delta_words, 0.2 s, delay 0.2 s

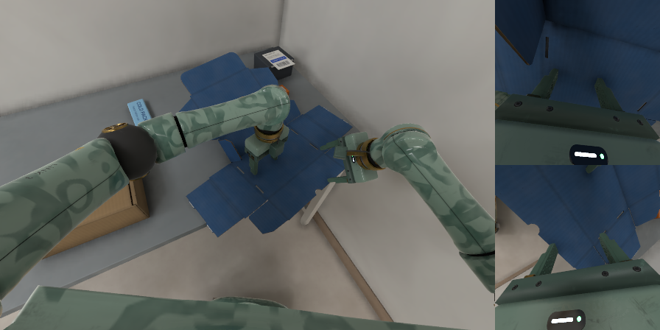R 225 494 341, -34 84 42, -21 -50 84, 80. L 49 519 361, -1 100 -2, 76 2 65, 70. Base. Camera 543, 0 83 56, 100 0 0

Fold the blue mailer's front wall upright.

R right 19 up 1 near 2 tipaway 8 ccw 19 tipright 8 L right 1 down 14 tipaway 0 B500500500
